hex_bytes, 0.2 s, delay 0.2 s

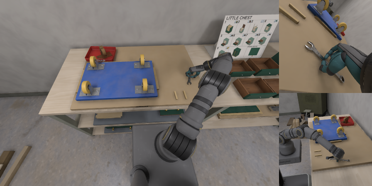R 361 570 500, -11 99 3, -96 -12 25, 3, tips 15 29 91, 15 50 92, 6 37 53. Base. Camera 593, 0 84 54, 100 0 0

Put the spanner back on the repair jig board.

800800800800800800E4E8007DD80080080F801800800800800800800
